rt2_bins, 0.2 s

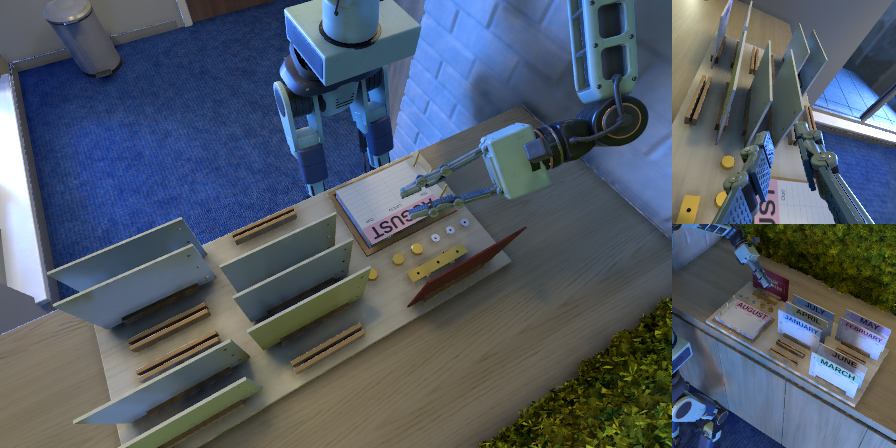R 521 -163 212, -27 -85 -45, -79 -7 61, 26. Base. Camera 723 -443 687, -41 26 -87, 49 87 3

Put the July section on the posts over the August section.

0 134 105 142 128 98 124 207 128 128 128
